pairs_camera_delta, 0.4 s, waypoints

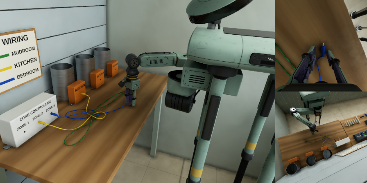R -37 58 1185, -4 90 43, 60 37 -71, 34. Base. Camera 1432, 5 -90 -43

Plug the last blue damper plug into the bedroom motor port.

position x=-1 y=+11 z=+5 rotation rx=-0.1 ry=-0.4 rz=-0.1 | base forward=+0 left=+0 turn_left=+0.0
